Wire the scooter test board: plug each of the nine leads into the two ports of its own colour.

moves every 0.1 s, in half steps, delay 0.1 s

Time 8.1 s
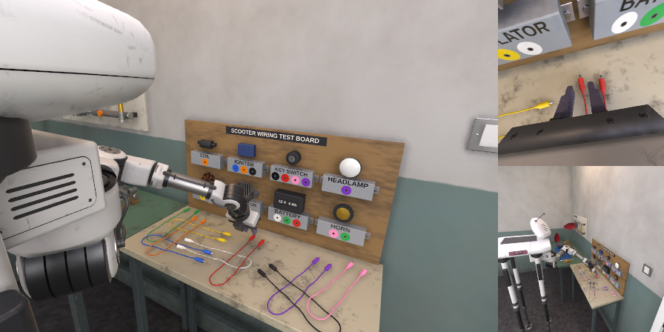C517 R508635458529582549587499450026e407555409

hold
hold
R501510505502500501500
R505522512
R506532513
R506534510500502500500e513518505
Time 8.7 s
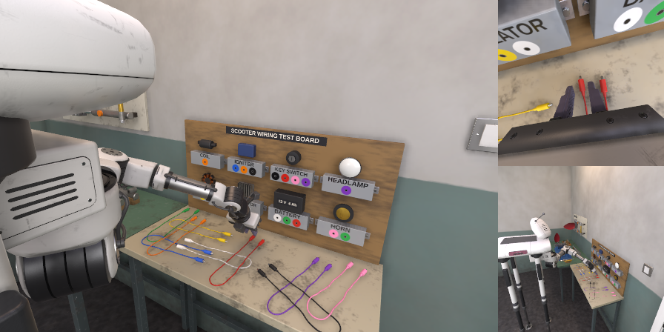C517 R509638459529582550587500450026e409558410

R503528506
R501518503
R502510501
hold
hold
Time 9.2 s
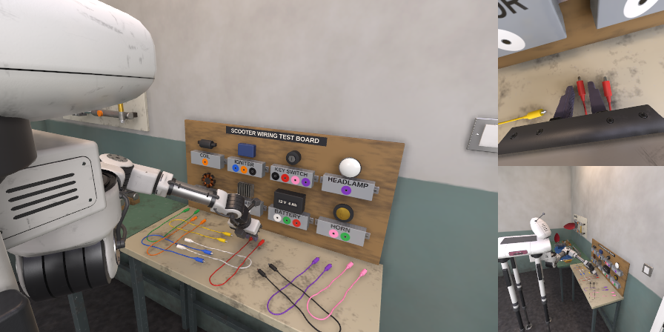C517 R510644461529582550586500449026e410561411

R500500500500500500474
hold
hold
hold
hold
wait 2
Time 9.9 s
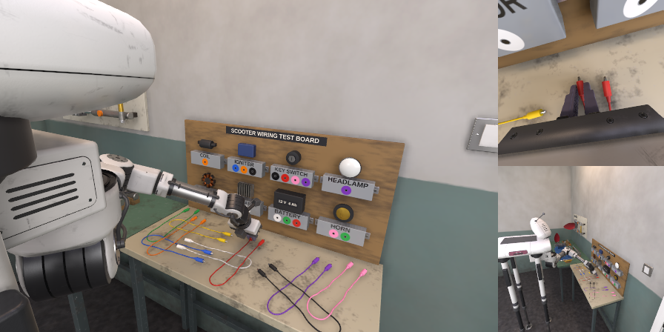C517 R510644460529582550586500449011e410561411

hold
R494486490
R491466481
R494442475e488458493
R504426474e494448494
R521428475e505454499
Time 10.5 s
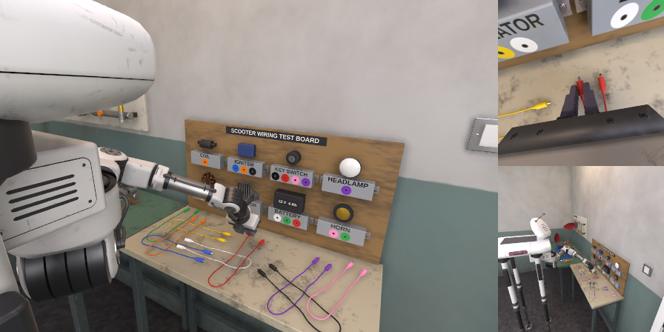C517 R508635457529582550586500449011e408556410

R536440477e525464505
R557450471e544474512
R574454465500498500500e564480517
R583462461e573482517
R587468463
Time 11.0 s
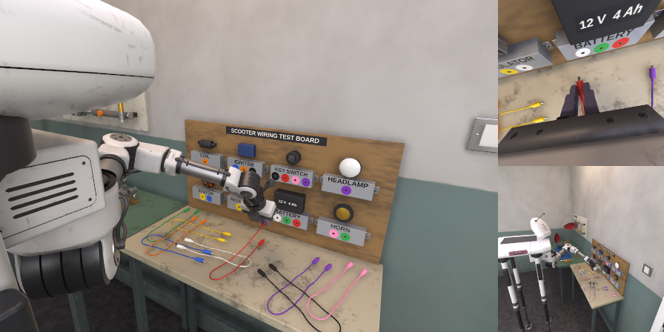C517 R523619448528582550587500450011e416546411

R587474470
R580482478e576496510
R561492491
R539500504500498500500
R518504508
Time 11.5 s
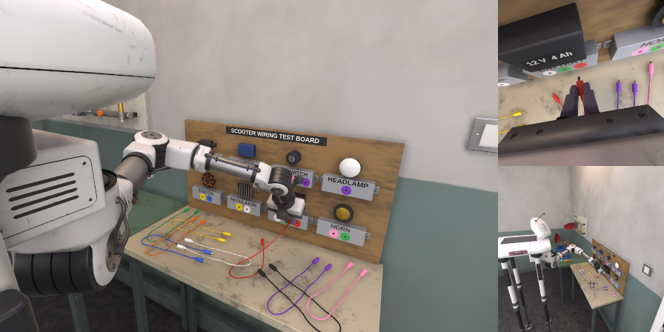C517 R542615443528582550587501451011e436545415

R509502505
hold
hold
hold
R500512504
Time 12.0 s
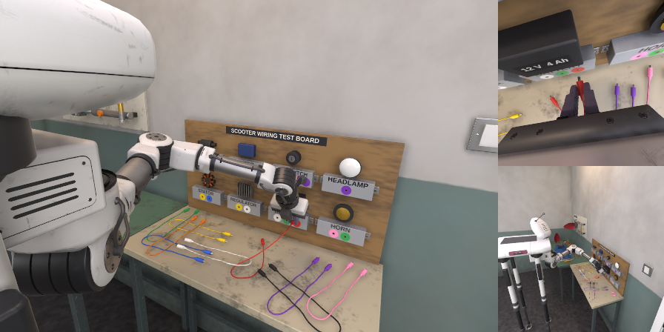C517 R544615444528582550587501451011e439546415

R502524508498502499500
R505532512
R505532515
R508522514
R509510517e509504501
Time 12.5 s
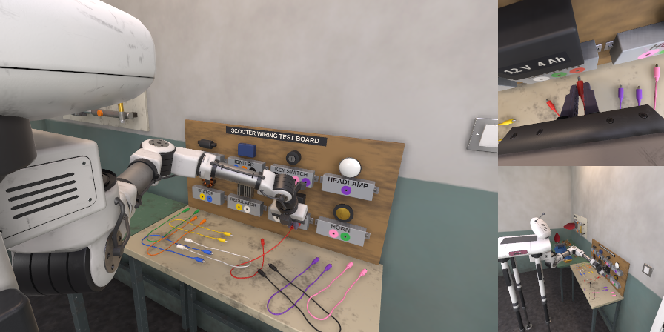C517 R545622447528582549587500450011e440550416

R507504516e512498500
R507500516
R510500515
R509500517
R512498519
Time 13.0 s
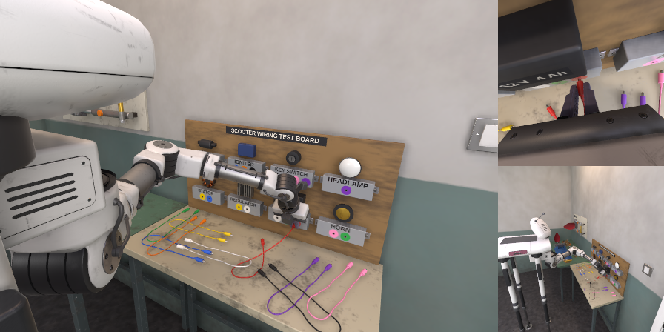C517 R547623450528583549587500451011e442551416

R513498521
hold
R510498515
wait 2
R503500506501500498500
R498500499
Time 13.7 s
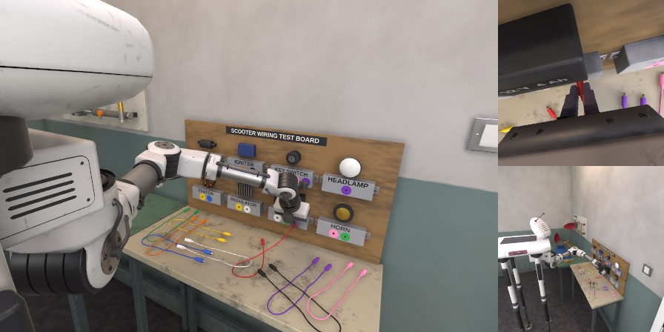C517 R548623451527583548587501451011e443552416

R498502496500500500500
hold
hold
R500500500500500500500
hold
hold
hold
R500500500500500500514
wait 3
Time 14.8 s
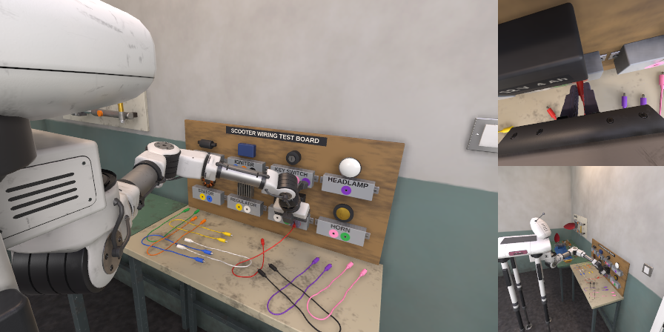C517 R548623451527583549587500451011e443552416

hold
hold
R498498499
R494488490
R489474480
R478460462
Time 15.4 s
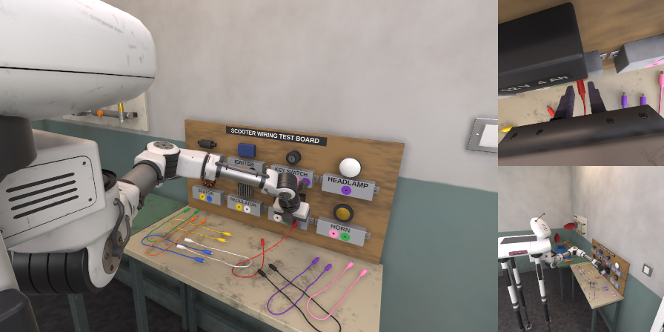C517 R547622450527583549587500451025e442551416

R468450444499500502500e466462494
R459456439499490502500e472460493
R456470440500478500474e483466493
R455490458500474500500
R453506482500476500500
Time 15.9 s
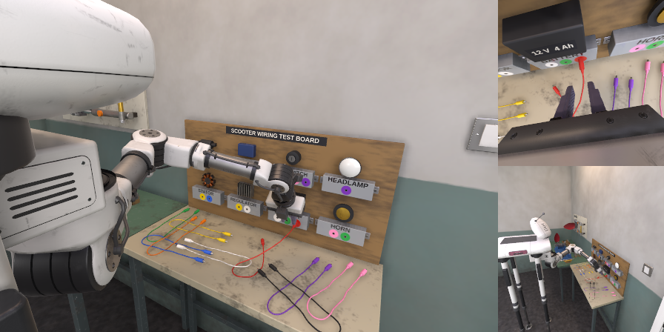C517 R538611437524583551591500458025e435543414

R449526512500476500500
R449540535502474501500e483514502
R454552552503468499500
R458558556503466499500
R466566554500470500500
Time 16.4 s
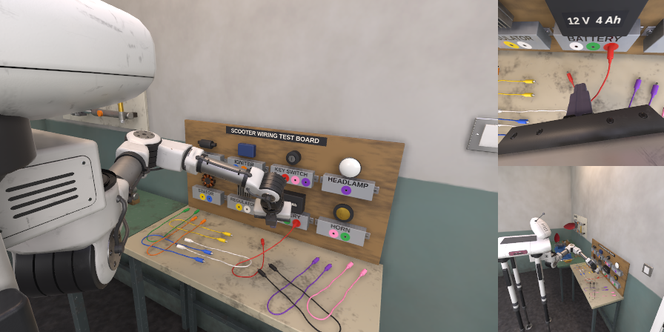C517 R525618441511582556598500482000e431546414

R475568550500476500500e513538505
R488556537502486501500
R497538521
R498522511
R500512504
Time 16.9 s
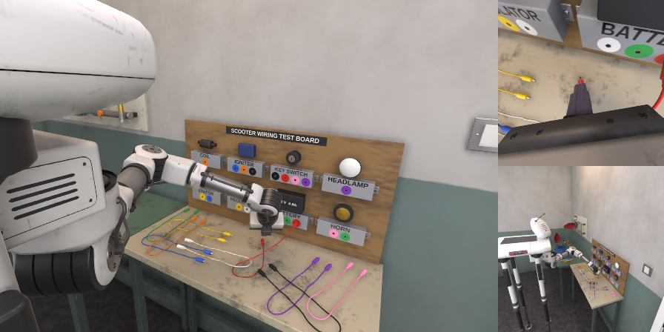C517 R520634452500582557600500499000e433555416

hold
hold
hold
R498510503501498498526
R497522505
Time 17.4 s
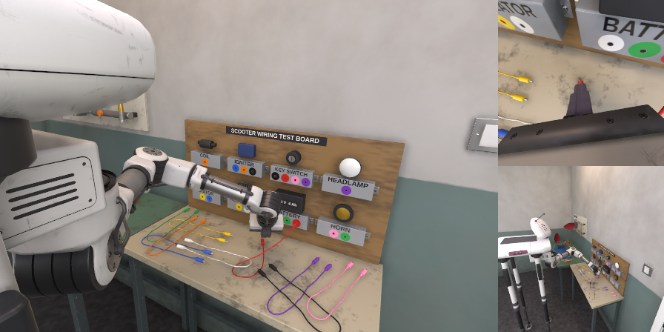C517 R520636453500582558600500499000e433556416

R499532506500498500500
R500534504e508518502
R500526504e506510501
R498522503
R501514503498500499475
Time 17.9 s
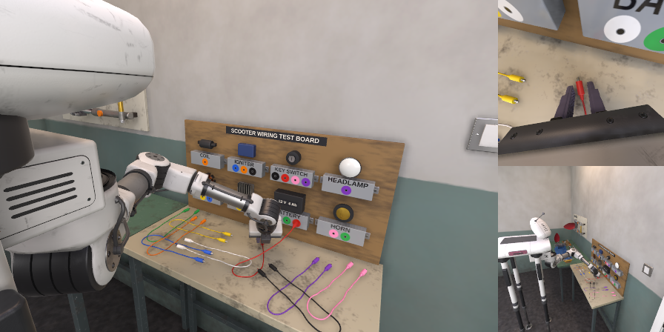C517 R519643454500582558600500501026e434560416

hold
hold
hold
hold
R500500500
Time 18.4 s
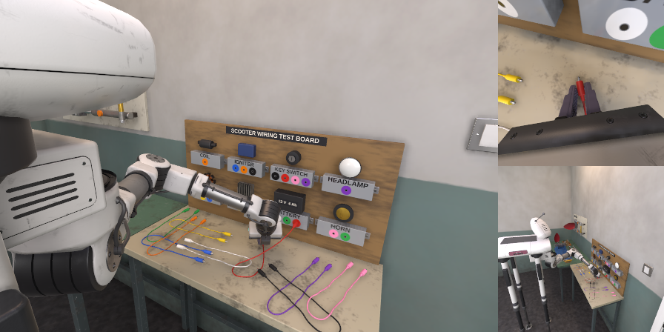C517 R519644454500582557600500501012e434561416

hold
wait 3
R500484488
R499462474
R492436463500506500500e474456496
R485416459499514502500e463436492
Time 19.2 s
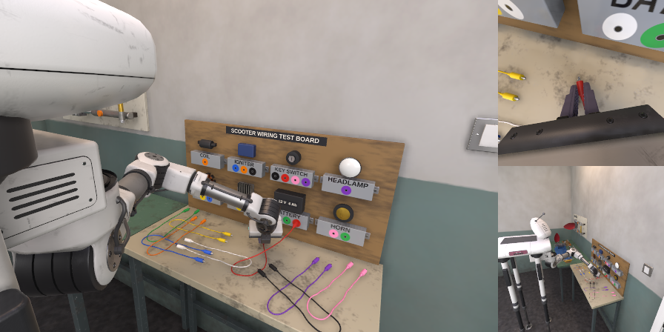C517 R519640452500582557600499500011e433559416

R483406462499520502500e454432487
R488402470499522502500e452434483
R498398476500522500500e462440482
R507394481500524500500e470440480
R514394485499524502500e477442480
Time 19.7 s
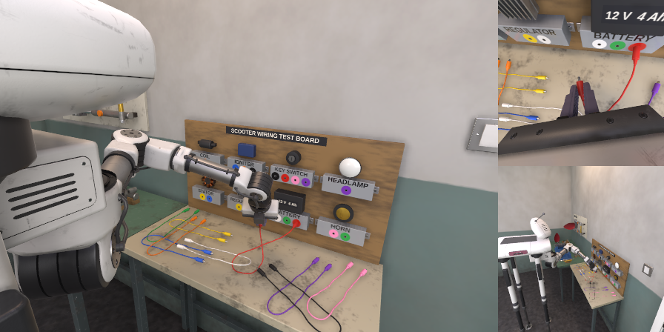C517 R516614443510582556599500483011e422542412

R519394488497522501500e483448481
R522394490498522499500e485478489
R522396494500524500500e489496496
R526412504500522500500e501494498
R530426515500518500500e513486498
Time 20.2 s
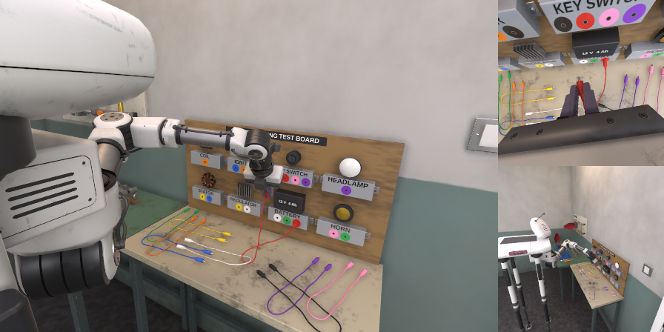C517 R521585440521583552593500462011e417532408

R535450532500514500500e524492502
R536470542500510500500e528500507
R530488543501506498500e525504508
R524498535
R513502521
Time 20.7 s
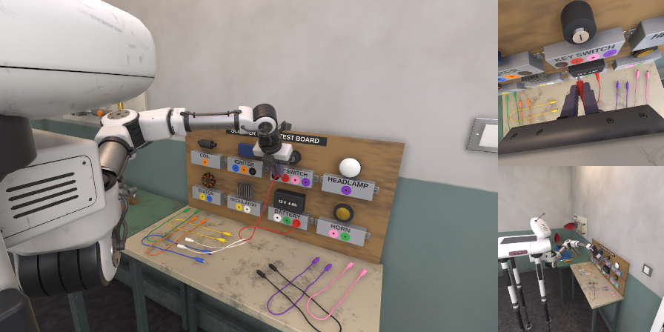C517 R529573448527583549587500451011e423531409

R506502510
hold
hold
hold
R501512505
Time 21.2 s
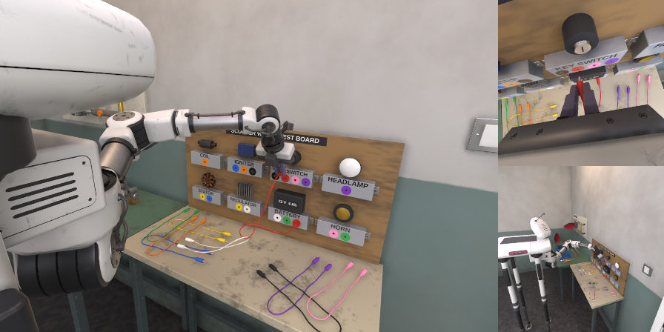C517 R531574451528582549587500451011e425532410

R503522511
R505530515
R505532515
R507526516
R509512517
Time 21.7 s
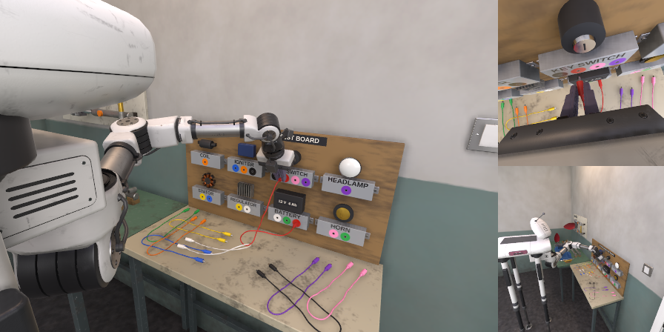C517 R532580455527583549587500451011e426536411

R509504517e511500502
R507500516e513496501
R507498516
R509498517500500500500
R510498522
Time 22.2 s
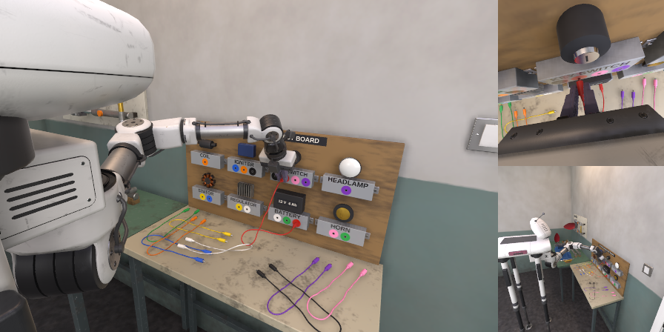C517 R535581458527584548587500451011e430537412

R511498525
hold
R506498517
hold
hold
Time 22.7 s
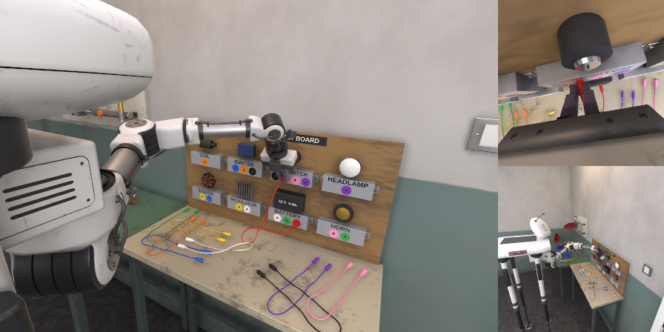C517 R535581459526584547587500451011e431537412

R503500506503500499500
R498500499500500500500
R499500497
R499500497
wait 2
R499500497499500502514
hold
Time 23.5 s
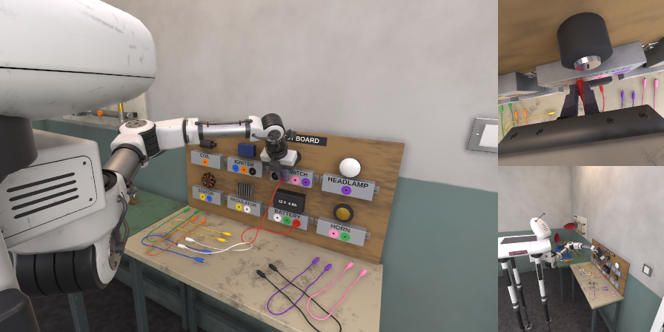C517 R535581459526584547587500451011e431537412

hold
R499500497498500499500
hold
hold
R497492494
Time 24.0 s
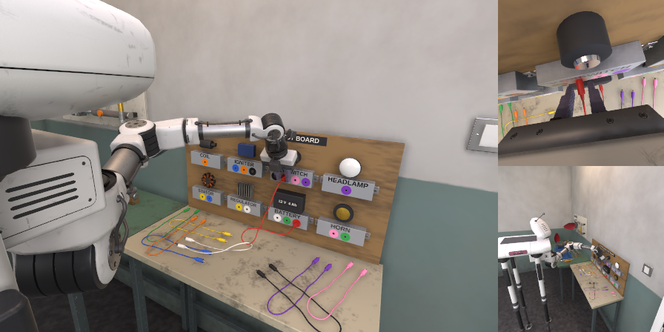C517 R535581459526584547587500451025e431537412

R491476481e491476492
R478464462500496500500e478468487
R463462441500490500500e463466483
R448478426500480500500e460486488
R439498418502470501500e464506495
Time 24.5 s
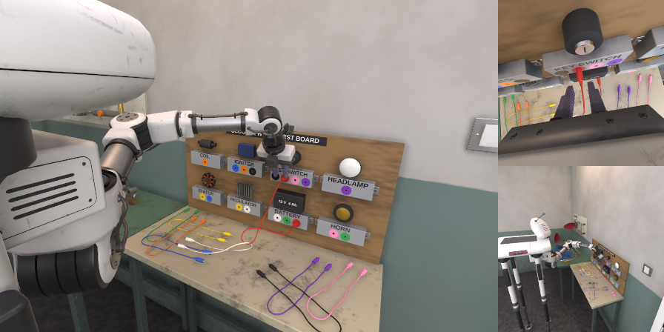C517 R530575451525584548589500454025e426532410

R437514421502464501474e471504494
R435518432500460500500e481486489
R434522447499458502500
R426530464499458502500
R421540484500458500500
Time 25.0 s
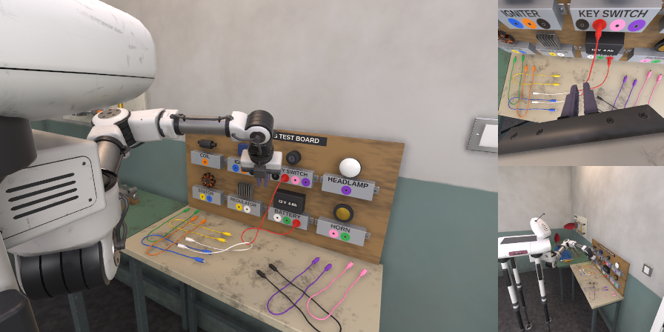C517 R511578431506584554599500489000e416530407

R416544502502456501500
R411548513501454503500e464506490
R410552519499452502500e464510490
R407554524500452500500e462518489
R407554524502450501500e461522491
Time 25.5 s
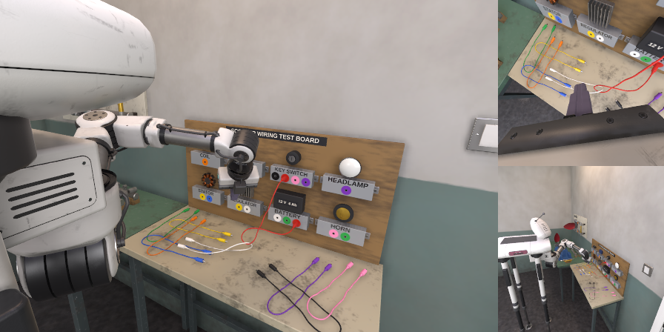C517 R490589432485583553596500527000e408532405

R407552524502450501500e464524490
R407552524502450501500e462524489
R411556522502452501500e470508487
R416562520501452503500e483496490
R424568518499454502500e486514496
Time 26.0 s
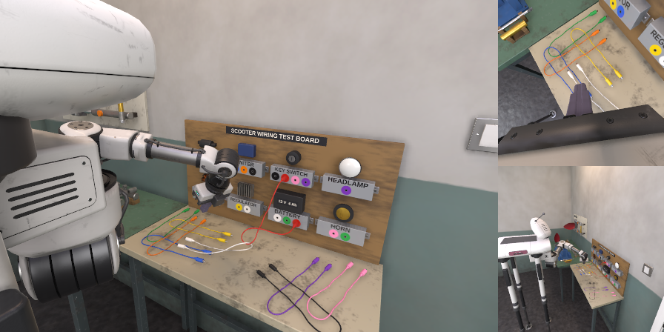C517 R463606439460582540571500571000e398537402

R434576517500458500500e491538504
R450586515502464501500e490550508
R463592511502474501500e500556512
R476582509500484500500e499550509
R487558506500492500500e503534506
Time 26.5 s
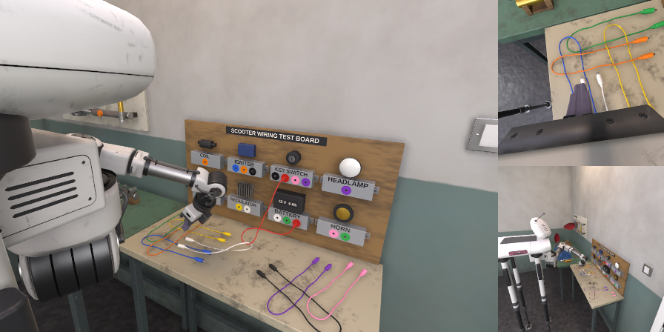C517 R449626443449582526545500589000e396547403

R494534503500496500500
R497516501
R500506500
R500502500
hold
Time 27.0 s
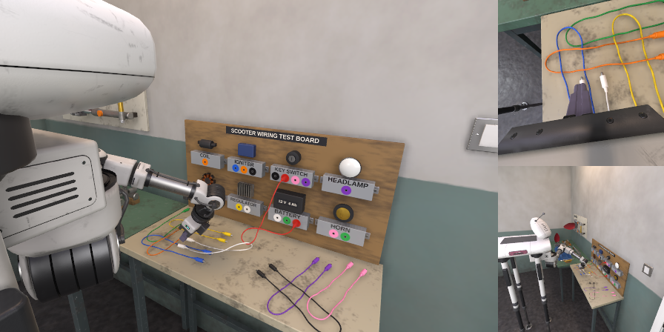C517 R447635444448582523541500591000e397553404

hold
R509508496500502500510
R517518491
R519528491
R516532493500502500500
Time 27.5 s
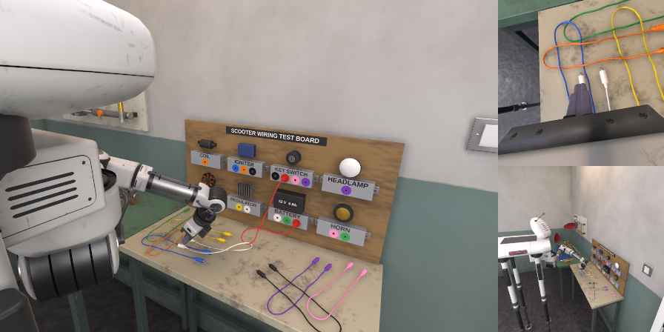C517 R449638442448582524542500591000e398554405

R509528496
R502518501501500498517
R502510504
R503504506500500500500
R505502507e505492503
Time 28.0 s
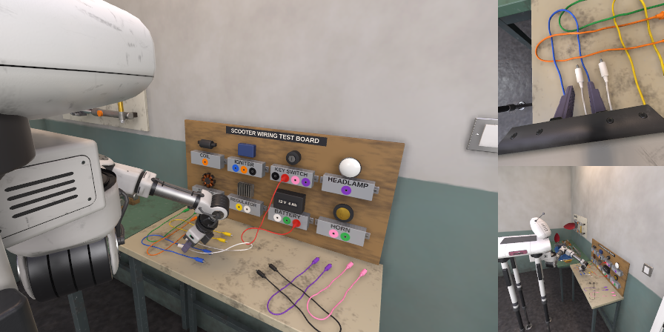C517 R451643442448582524542500591025e400558406

hold
R498502503
R493502505500500500497
R487502506
R480504507
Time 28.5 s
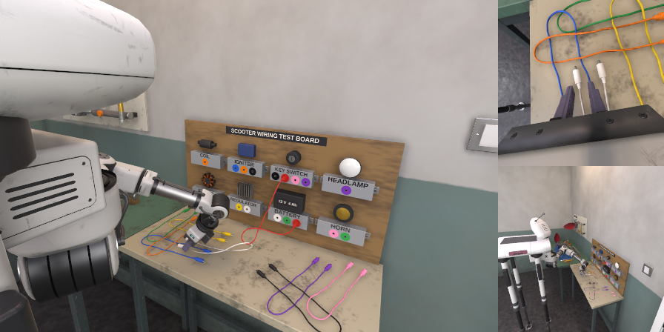C517 R450643443448582525543500590026e400558406

R477504507
R476502505
R481504505
R489504503
hold
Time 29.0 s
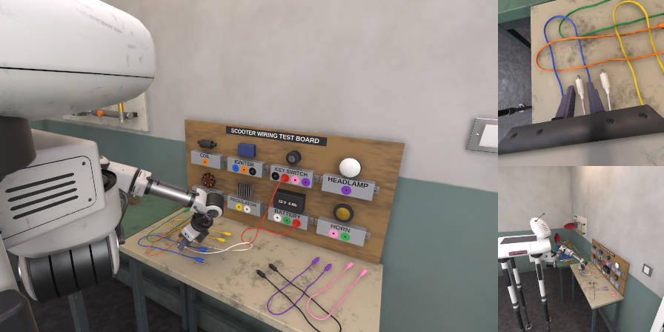C517 R446643445448582525543500590023e397557404

hold
hold
hold
R495504501500500500477
hold
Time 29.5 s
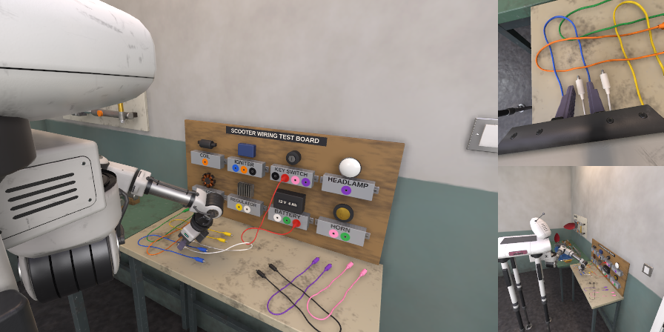C517 R446643445448582525543499590022e397557404

R497502501
hold
R497504501
hold
hold
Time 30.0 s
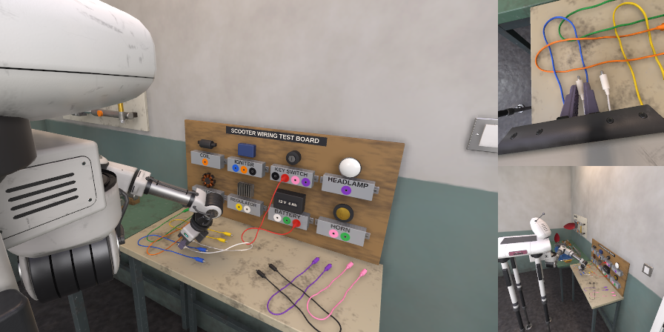C517 R446643445449582525543499590011e397557404

hold
R498484499
R499462497e498470496
R502436497500506500500
R505418496500512500500
R509414496500524500500
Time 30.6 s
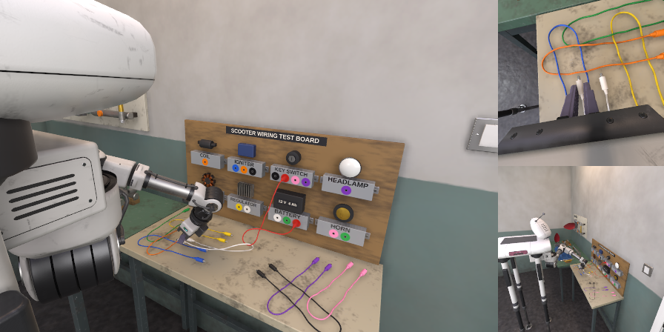C517 R446633445449582527545499589011e394549402

R515422497499534502500e483440478
R529432498499546502500e489442480
R543440502500552500500e491452481
R558454504500556500500e500468488
R567466504498556499500e506476494
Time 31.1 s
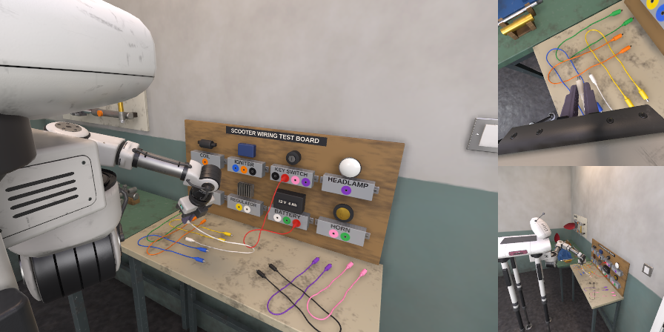C517 R452615444461582542573499569011e392537398

R575478507498556499500
R578486509500558500500
R578496513500558500500e508504507
R576498524500556500500e509504508
R573502534498556499500e505508507
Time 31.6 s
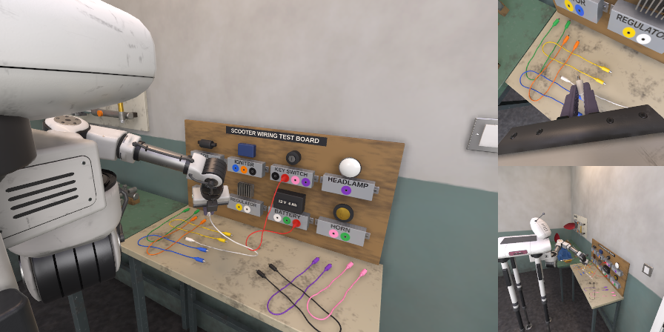C517 R472609446488582555598500522011e394534398

R568506542498558499500e507514509
R560510549501556498500e502520508
R554514555501552498500e506522510
R547516558500546500500
R542516559500538500500
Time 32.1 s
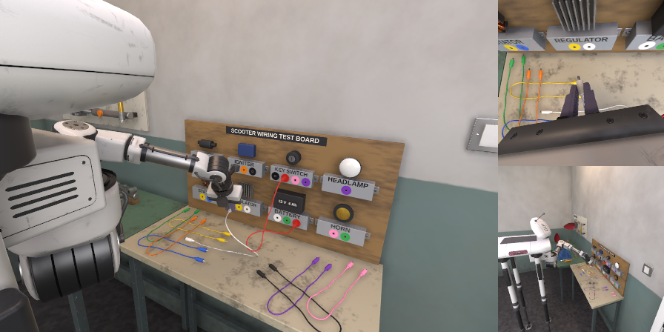C517 R491612459519583553594500466011e397539402

R533514547498526499500
R520510533498514499500e516512512
R510504518
R504502509502502501500
hold
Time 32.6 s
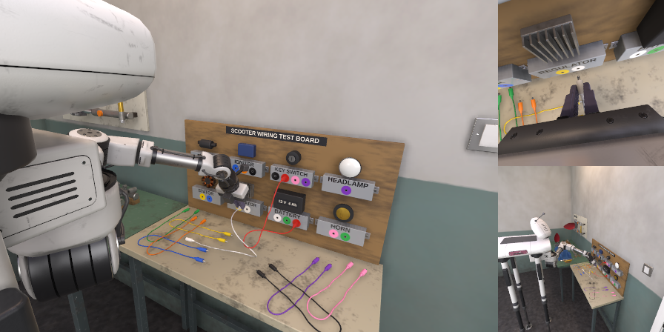C517 R498614469528583548587500450011e400543405

hold
hold
R502512504
R503524506
R506532510
